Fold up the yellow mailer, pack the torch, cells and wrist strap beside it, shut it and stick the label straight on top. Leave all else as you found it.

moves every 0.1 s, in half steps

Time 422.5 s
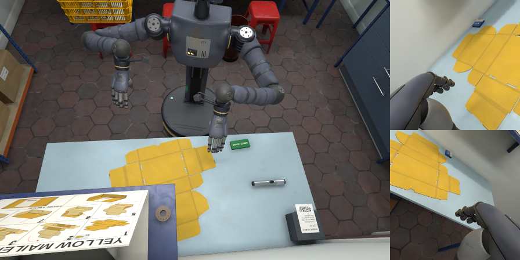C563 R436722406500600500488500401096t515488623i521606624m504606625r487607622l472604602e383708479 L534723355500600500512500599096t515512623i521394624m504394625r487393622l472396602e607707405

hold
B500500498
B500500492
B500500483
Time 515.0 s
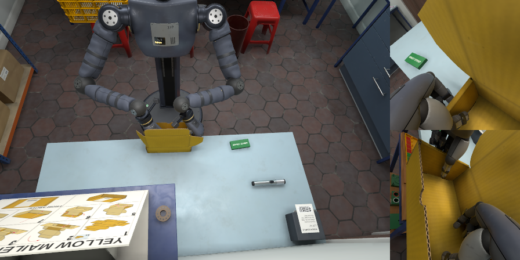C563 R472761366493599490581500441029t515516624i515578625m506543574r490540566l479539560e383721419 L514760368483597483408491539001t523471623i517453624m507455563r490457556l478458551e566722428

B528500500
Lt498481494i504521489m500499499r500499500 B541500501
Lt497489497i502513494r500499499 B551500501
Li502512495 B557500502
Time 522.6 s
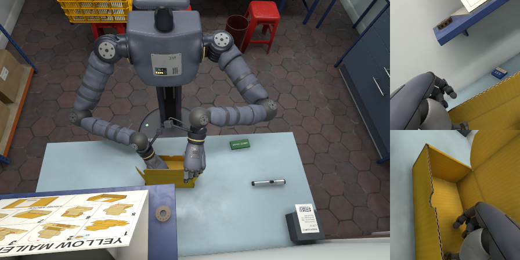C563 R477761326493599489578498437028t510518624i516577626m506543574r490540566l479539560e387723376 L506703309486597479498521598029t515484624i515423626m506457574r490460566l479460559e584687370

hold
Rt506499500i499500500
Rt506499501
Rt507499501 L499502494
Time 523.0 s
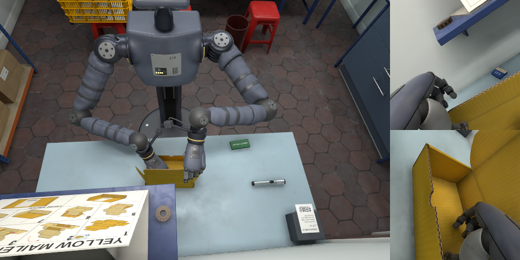C563 R477761326494599489578498438028t511517624i515577625m506543574r490540566l479539560e387723376 L506703309486597479498521598029t515484624i515423626m506457574r490460566l479460559e584687370

Rt508499501i499501500
Rt508498501
Rt508498501
Rt508498501 Lt500495500i500506500
Rt509497501 L498502496500502500500
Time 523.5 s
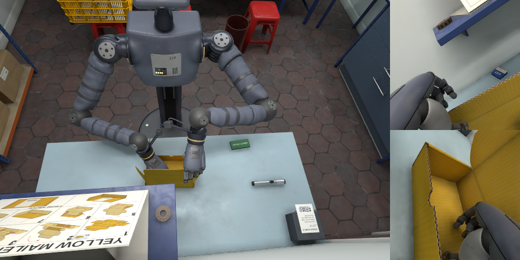C563 R477761325493599490578499438028t513517624i515577625m506543574r490540566l479539560e387723376 L506703309486597479498521598028t515483624i515424626m506457574r490460566l479460559e584687370

Ri499501500 Li500506500
Rt509497501 Lt500496500i500506500
Rt509497500 Li500506500
Rt510496501 L499502498500502500500t500496500i500506500
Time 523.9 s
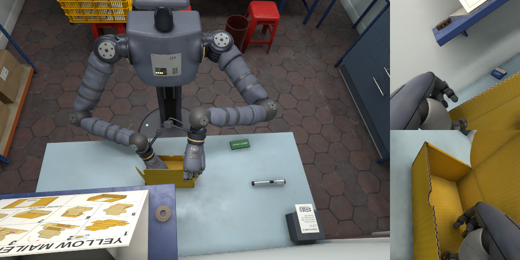C563 R476761325492599490578500438028t514517624i514578625m506543574r490540566l479539560e387723376 L506703309486597479499521598018t515478624i515432626m507457574r490460566l479460559e584687370

Lt500496500i500506500
Lt500496500i501506500
Lt500496500i501506500
Rt510495501i500501501 Lt500496500i501506500
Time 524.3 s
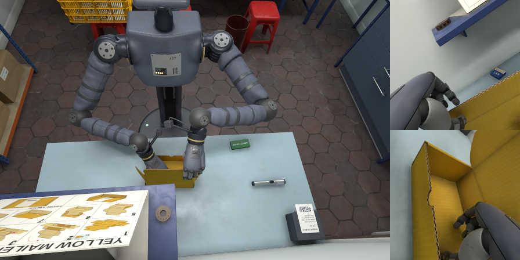C563 R476761325492599490578500438028t514517624i514578625m506543574r490540566l479539560e388723375 L505703309486597479499521598011t515474624i516438626m507457574r490460566l479460559e585687370

Lt500496500i501506500
Lt500496500i501506500
Rt510495500 Lt500495500i501506499
Ri500502500 Lt500495500i500505499
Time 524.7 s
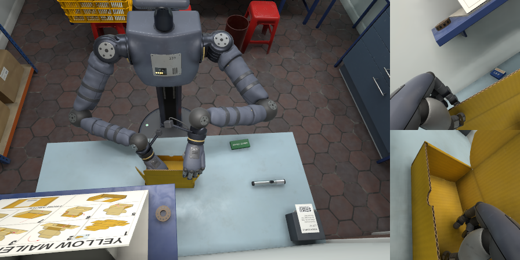C563 R476761325492599489578499438028t514517625i515577626m506543574r490540566l479539560e387723376 L505703309486597479499521598003t515469624i517445626m507457574r490460566l479460559e585687370

Ri501502500 L500504504493500499500t500495500
L500508518479500500500t500495500
Rt507496501i501502500 L500510530470500500500t500495500i500499500e521520523
Rt505496501 L499512532466500500500t501491497i502510496m500500499r500500499e520522525
